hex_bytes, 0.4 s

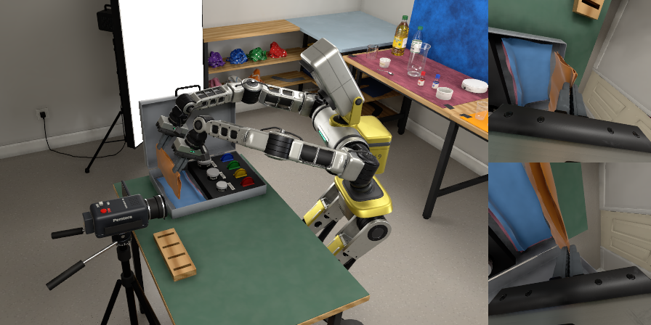R -297 948 1580, -49 87 -5, -79 -47 -39, 4. L -216 947 1418, -49 87 -5, -79 -47 -39, 3. Base. Camera 1130, 2 54 84, 100 -3 0

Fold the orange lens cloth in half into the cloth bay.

83480790C7AD7FA80BF1783980590A7857F97FFF23800800800
